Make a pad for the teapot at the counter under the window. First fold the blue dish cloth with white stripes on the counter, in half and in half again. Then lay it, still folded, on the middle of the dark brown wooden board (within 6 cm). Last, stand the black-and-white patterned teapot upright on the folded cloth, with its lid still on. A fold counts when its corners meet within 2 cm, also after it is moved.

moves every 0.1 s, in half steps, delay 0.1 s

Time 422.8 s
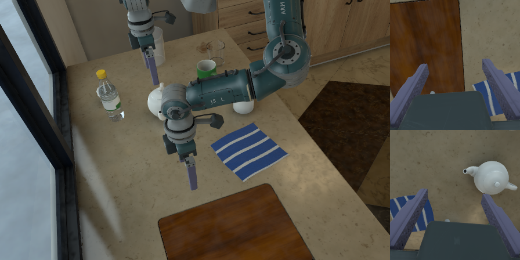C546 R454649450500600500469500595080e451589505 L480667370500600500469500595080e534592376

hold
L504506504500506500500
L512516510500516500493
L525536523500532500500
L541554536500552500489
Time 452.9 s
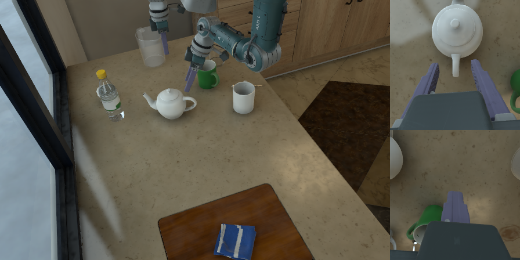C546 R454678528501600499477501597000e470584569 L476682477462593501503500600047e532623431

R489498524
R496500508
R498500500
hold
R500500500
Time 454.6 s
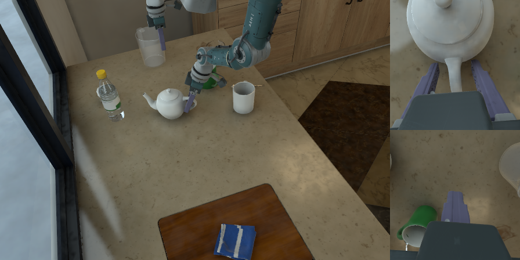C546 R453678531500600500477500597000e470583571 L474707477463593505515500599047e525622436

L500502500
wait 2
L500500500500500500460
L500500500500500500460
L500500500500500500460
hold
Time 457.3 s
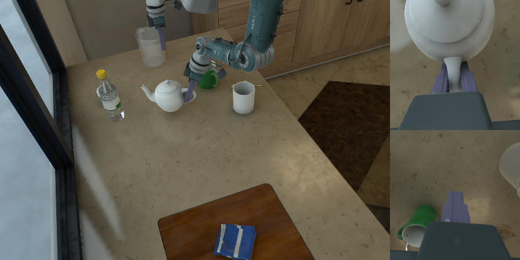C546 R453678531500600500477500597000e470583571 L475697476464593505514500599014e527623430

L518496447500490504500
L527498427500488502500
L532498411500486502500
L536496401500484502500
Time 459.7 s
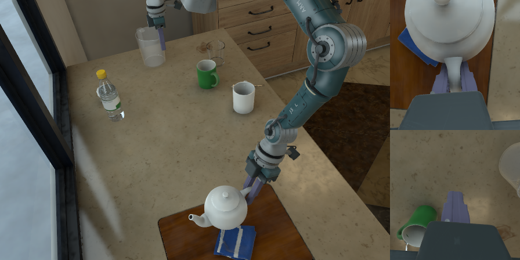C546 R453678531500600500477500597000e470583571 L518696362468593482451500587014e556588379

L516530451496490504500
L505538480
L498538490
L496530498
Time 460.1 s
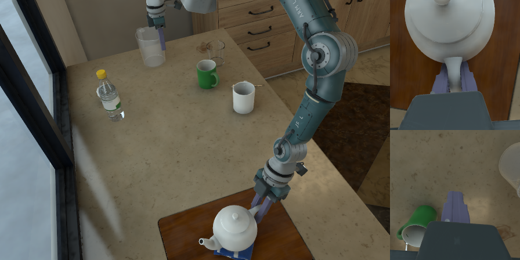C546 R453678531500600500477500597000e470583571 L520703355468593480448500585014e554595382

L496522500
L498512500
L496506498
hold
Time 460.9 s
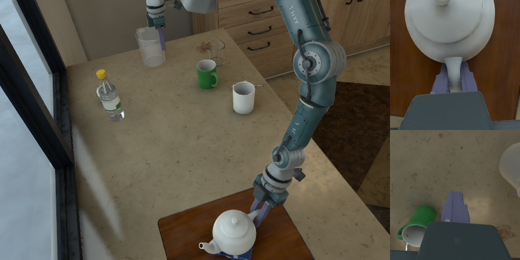C546 R453678531500600500477500597000e470583571 L520706355468593480447500585014e552600385

L498500498500500500535
hold
hold
hold
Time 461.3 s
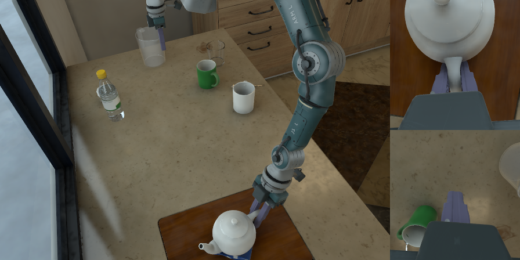C546 R453678531500600500477500597000e470583571 L520706355468593481447500585023e552600384

hold
hold
hold
hold
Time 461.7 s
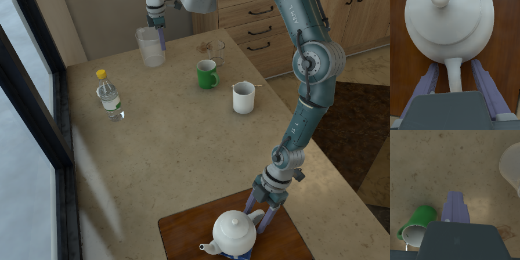C546 R453678531500600500477500597000e470583571 L520706355468593480447500585049e552600385

L502494502
L504482502
L510462504
L516438507
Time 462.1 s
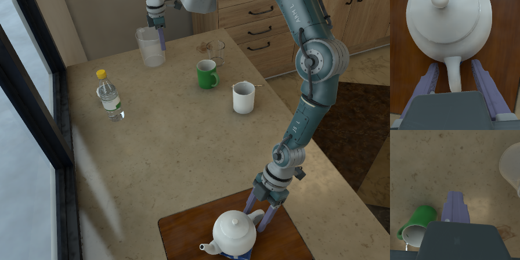C546 R453678531500600500477500597000e470583571 L521703356468593480447500585049e554596383

L521428513
L525432515
L527442517
L529448515e518440489
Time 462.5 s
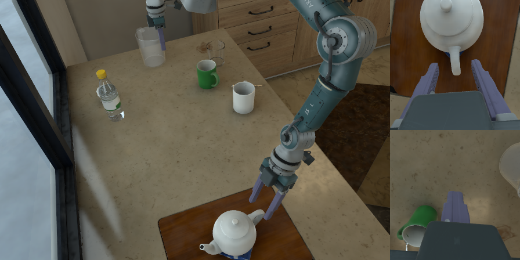C546 R453678531500600500477501597000e470583571 L525690358468593480447500585049e562582379

L525458515e499446482
L521472515498500498500e461452468
L521474515500500500500e438456461
L519470513e433460465
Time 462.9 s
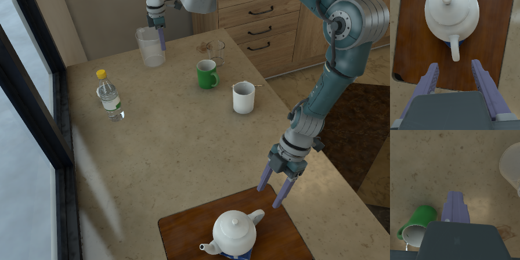C546 R453678531500600500477500597000e470583571 L530683361469593479448501585049e556572374

L521470515e445468478
L519474515e461476486
L516480509e476486491
L508490504
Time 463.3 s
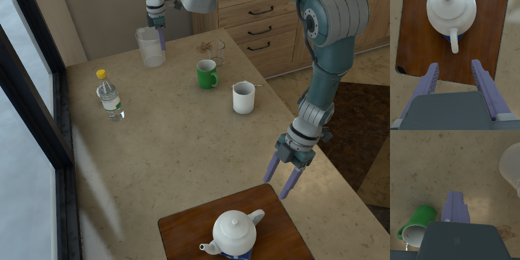C546 R453678531500600500477500597000e470582570 L534678364468593480448500585049e547567370

hold
hold
hold
hold
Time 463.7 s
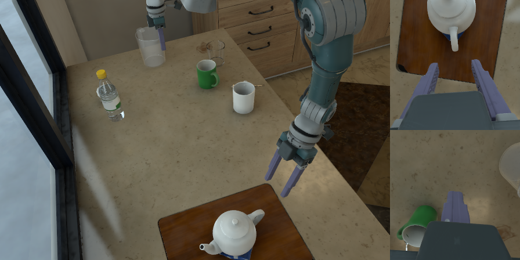C546 R453678531500600500477500597000e470582570 L534678364468593480448500585049e547567370

hold
hold
hold
hold
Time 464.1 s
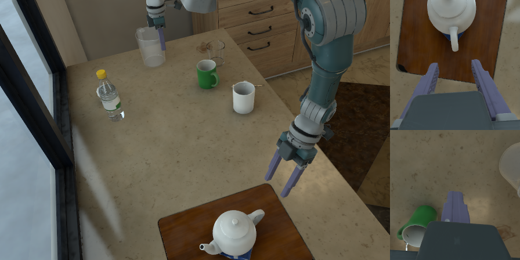C546 R453678531500600500477500597000e470582570 L534678364468593480448500585049e547567370

done
